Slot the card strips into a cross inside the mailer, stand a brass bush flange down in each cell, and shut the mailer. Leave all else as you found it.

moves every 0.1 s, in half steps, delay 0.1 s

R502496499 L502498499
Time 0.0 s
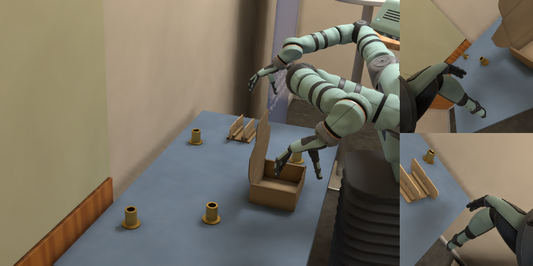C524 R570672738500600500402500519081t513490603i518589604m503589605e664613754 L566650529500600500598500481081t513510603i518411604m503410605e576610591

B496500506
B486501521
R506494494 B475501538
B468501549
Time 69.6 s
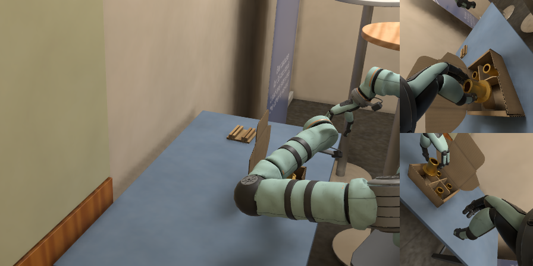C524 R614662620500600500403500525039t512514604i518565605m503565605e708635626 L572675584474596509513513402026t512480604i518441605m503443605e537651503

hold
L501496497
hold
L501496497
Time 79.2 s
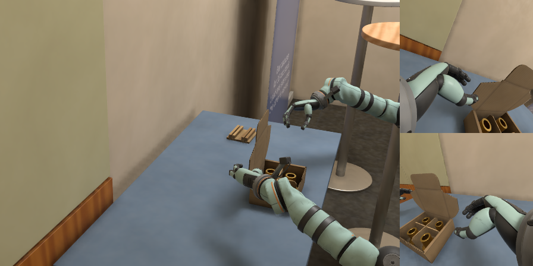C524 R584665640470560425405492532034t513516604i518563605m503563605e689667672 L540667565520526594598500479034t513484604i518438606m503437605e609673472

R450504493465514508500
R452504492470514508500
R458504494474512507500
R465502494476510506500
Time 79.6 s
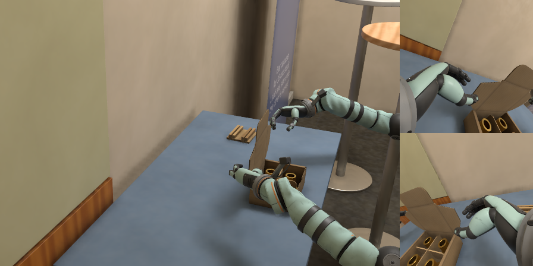C524 R572666638460538416409497542034t513516604i518563605m503563605e682674665 L540667565520526594598500479034t513484604i518438606m503437605e609673472

R475502496482508505500
R482500496488506502500
R492498498492504502500
hold
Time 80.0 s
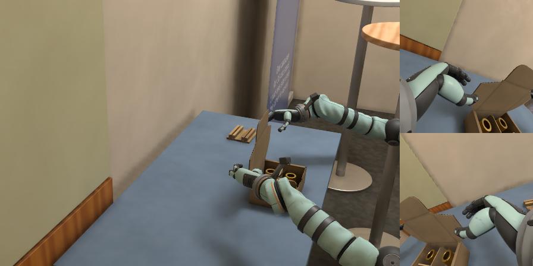C524 R566667637456526414411500546034t513516604i518563605m503563605e678678660 L540667565520526594598500479034t513484604i518438606m503437605e609673472

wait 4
L503498501
R502496499
hold
hold
R499500489t500502500i500497500m500497500 L506498510t500498500i500505499m500502500
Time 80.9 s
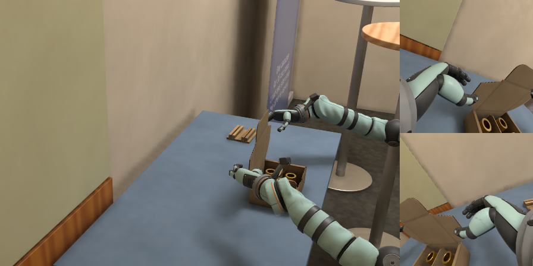C524 R566667637455526415412500547034t513516604i518563605m503563605e678678659 L540667565520526594598500479034t513484604i518438606m503437605e610674472

R493502479t500505500i500495500m500495500 L510502522502500499500t500496500i500507499m500504500
R486504471i500495500 L510504531t500496500m500504500
R485506469t500504500i500495500m500495500 L510504535500500500500t500496500i500504500m500504500
R489506472t500504500i500495500m500495500 L510504531t500496500i500504500m500504500
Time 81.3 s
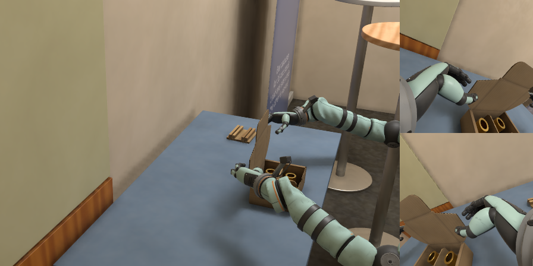C524 R564668633455526414412500547027t513520604i518559605m503559605e676679658 L541668569520525595598500479026t513481604i518443605m503441605e609674475

R493504479t500504500i500495500m500495500 L508504523t500496500i500504500m500504500
R498500488t500504500i500495500m500495500 L507500512t500496500i500504500m500504500
Rt500504500i500495500m500495500 Lt500496500i500504500m500504500
R502496499t500504500i500495500m500495500 Lt500496500i500504500m500504500
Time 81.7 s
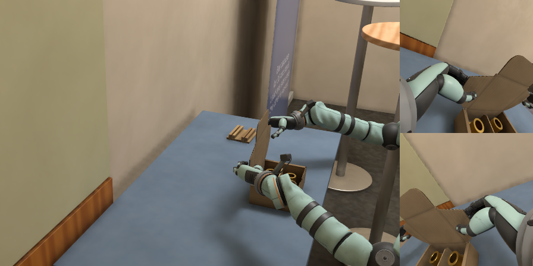C524 R562670629455526414412500547016t513524604i518553605m503553605e674680655 L543670575520526595598500479017t513477604i518448605m503445605e609675478

Rt500504500i500495500m500495500 Lt500496500i500504500m500505500
Rt500505500i500494500m500495500 Lt500496500i500504500m500505500
Rt500505500i500494500m500495500 Lt499496500i500505500m500505500
Rt500505500i500495500m500495500 Lt499496500i500505500m500505500
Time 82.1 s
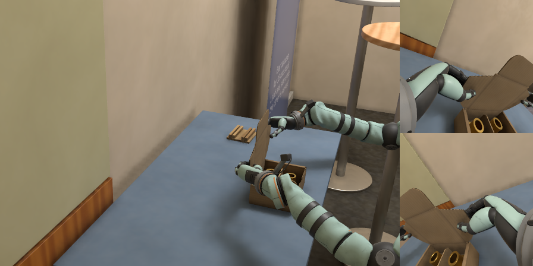C524 R562670629455526414412500547006t513529605i518547606m503547605e674680655 L543670575520526595598500479007t513472604i518453605m503451605e609675478

R503496498500504500500 L502496499500498500500t500496500i500504500m500505500
R505498497502516499500t500505498i500495498m501498499 L504498500500484500500t500495500i500500499m500504500
R509498495502528499500t501511496i499493497m501497498e512530480 L510498501500472500500t501496499i499503499m500500499
R510496492500534500500t501516493i499491496m501496497e510546460 L514498501500466500500t501491496i499506497m500502498
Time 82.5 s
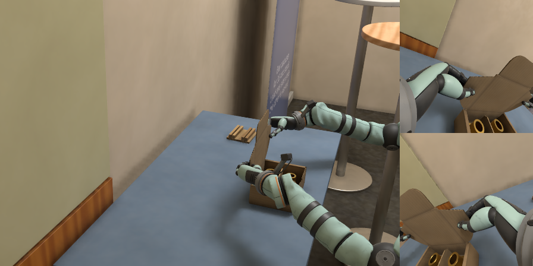C524 R562670629450526417414500551000t513530605i518542606m503544606e675680655 L542670575515526595599500484000t513469605i518456606m503456606e609676477

R508496493498538501500i499493497m500497498e505550442 L514498501500464500500t501487494i499511496m501505497
R510498492499538503500t502516494 L513496499500462500500t501487494
R512498489501538502500m500498499 L515496498500462500500t501488495
R514498488500538500500 L518498499501462502500
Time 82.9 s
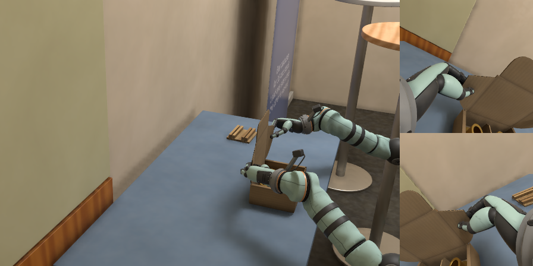C524 R563670628430526433431500572000t512530604i518541605m504542605e677691644 L544670574490526596599500510000t512467604i518457605m504455605e618688484

R516498487500538500500e496534418 L521498500501462502500
R515498485500538500500e496524431 L522498502500462500500t502487496e548532565
R512498484500538500500e494516435 L522498502500462500500e537520555
R512498484500536500500e493510442 L521498504500464500500e531512547
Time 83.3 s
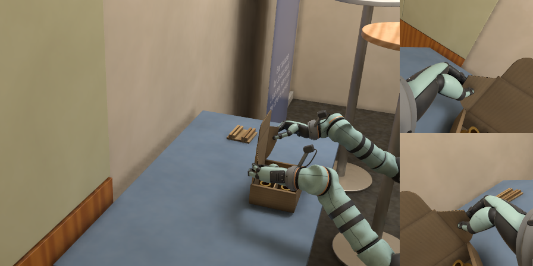C524 R566670627415526455453500588000t512530605i518541605m504543605e677699628 L547670574464526590593500538000t512467604i518457605m504455605e629698498

R513498482501534502500e493506451 L524498505500466500500e523508542
R513500479501526502500e497506461 L526500506500474500500e520506532
R514500476500520500500e499504469 L527500508500480500500e518504524
R514502472502520499500t503517494e496500472 L529500511500482500500t502488495m500507496e516502525
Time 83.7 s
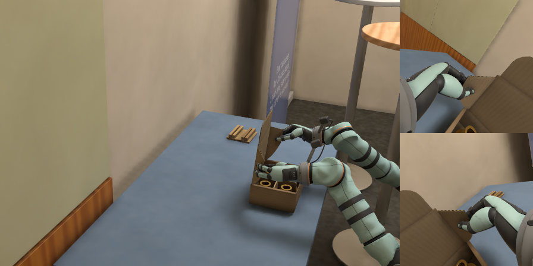C524 R569670624406525476475500597000t512530604i517541605m504543605e677701617 L551670574444526578581500558000t512466604i518457606m504454606e635700506

R512502468502520499500e493498474 L529502516500480500500e519502535
R508502468500514500500e491498480 L528502521500486500500
R503502469500508500500e491498489 L524500523500492500500
R501502472e492496498 L519500522
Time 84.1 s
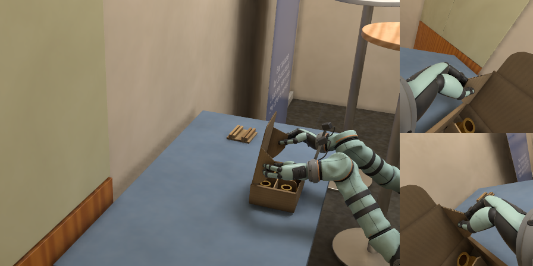C524 R571671619404525489489500599000t513532604i518542605m504543605e676701612 L556671577434526570573500569000t513467604i518456606m504455605e639701512

R502502474e494498501 L517502518m500504498e497498504
R508508477e505502502 L519508510e494500490
R513514482t501513495i499489495m500495497 L523514503e500504484
R515518482 L523518501t501489496m500507497e506508483
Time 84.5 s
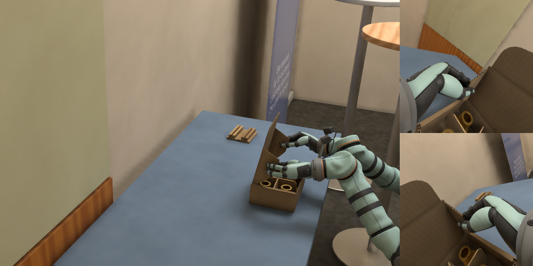C524 R572672616404525492492500600000t514533604i518545606m504545606e677701611 L559672579432525568571500571001t514467604i518453607m504454605e640701513

R516522484 L521522500
R515526485 L518524499
R514528488 L517528497
R511528491498494497500 L512526498499506498500
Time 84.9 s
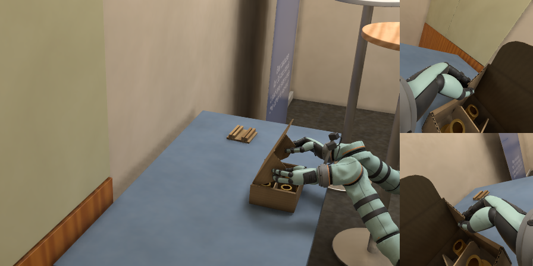C524 R576676614403525492492499600000t514532604i519545606m504545605e681704611 L563676577432525568571500571001t513467604i519453607m504454606e643703510

R508524493498492497500 L508524498
R504518495501490497500 L503518498500508496500
R501512497501492497500 L502512499
L501506502499506498500
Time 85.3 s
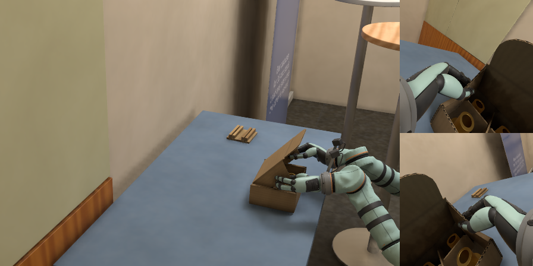C524 R579680614404525489489499599000t513532604i518544606m504544605e686705613 L565681576433525570573500569001t512468604i519454606m504454605e646705506

hold
Li498514494
hold
Rt503517493i498487494m500494497 Lt502491497i498510496m500505498
Rt504524489i498482491m500492496 L502502503t500497499i499503499m500501499
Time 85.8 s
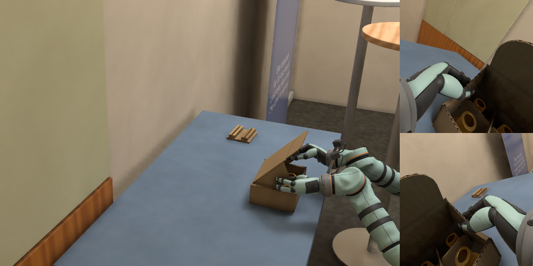C524 R579681614404525489489499599000t513531604i518544606m503544605e686705613 L565681575434525571573500568001t513468604i520454606m504454605e646705505

Rt504525488i498481490 L505500502t499500500i500499500m500499500
R498504497498498497500 L515498494t500501500i500499500m500498500
R500504496498502497500 L530494483t500502500i500499500m500498500e515506482
R500502496499504498500 L545488470t500502500i499499500m500498500e527510474
